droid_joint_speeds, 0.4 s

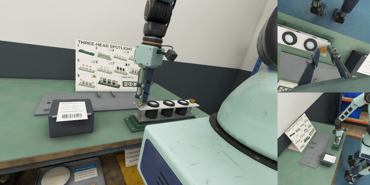R joints -29 17 -27 134 15 31 137, 362 23 111, 0 0 -100, -55 84 0, 34. Torso joints 362. Base. Camera -36 254 291, 83 -45 -33, -42 -90 15

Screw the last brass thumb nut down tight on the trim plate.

[-0.09, -0.14, -0.08, -0.03, -0.14, 0.16, 0.13, 0.68, 0.000, 0.000, 0.000, 0.000]
